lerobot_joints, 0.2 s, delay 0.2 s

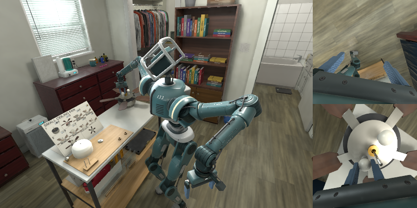R joints 28 118 -81 73 -45 57 51, 124 -737 165, 0 -1 -100, -96 29 0, 33. L joints 46 128 -63 120 109 -69 75, 210 528 231, 1 -1 -100, 99 -16 1, 110. Torso joints 433. Base. Camera 559 822 906, -41 -77 -49, -87 49 -4
{"right_j1.pos": 28.4, "right_j2.pos": 118.2, "right_j3.pos": -80.6, "right_j4.pos": 73.2, "right_j5.pos": -45.5, "right_j6.pos": 57.2, "right_j7.pos": 50.7, "right_grip.pos": 30, "left_j1.pos": 46.0, "left_j2.pos": 128.3, "left_j3.pos": -62.9, "left_j4.pos": 119.7, "left_j5.pos": 108.9, "left_j6.pos": -69.0, "left_j7.pos": 75.0, "left_grip.pos": 100, "t1.pos": 433.0, "forward.pos": 0.0, "left.pos": 0.0, "turn_left.pos": 0.0}

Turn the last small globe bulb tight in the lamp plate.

{"right_j1.pos": 27.9, "right_j2.pos": 118.1, "right_j3.pos": -80.3, "right_j4.pos": 73.1, "right_j5.pos": -45.4, "right_j6.pos": 57.1, "right_j7.pos": 51.9, "right_grip.pos": 39, "left_j1.pos": 46.0, "left_j2.pos": 128.3, "left_j3.pos": -62.9, "left_j4.pos": 119.7, "left_j5.pos": 108.9, "left_j6.pos": -69.0, "left_j7.pos": 75.0, "left_grip.pos": 100, "t1.pos": 432.9, "forward.pos": 0.0, "left.pos": 0.0, "turn_left.pos": 0.0}
